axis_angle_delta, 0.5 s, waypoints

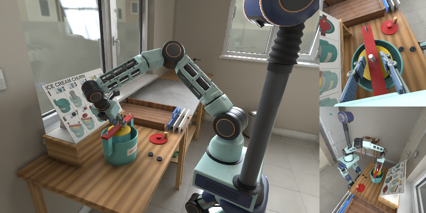R 539 83 203, 11 -60 -79, -98 -18 0, 46. Base. Camera -73 742 687, 46 -79 -40, -86 -51 4

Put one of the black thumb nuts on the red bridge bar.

position: -1.1 1.9 2.4; rotation: 0.29 0.58 0.76 2.3; gripper: 4.5
base: 0.0 0.0 0.0
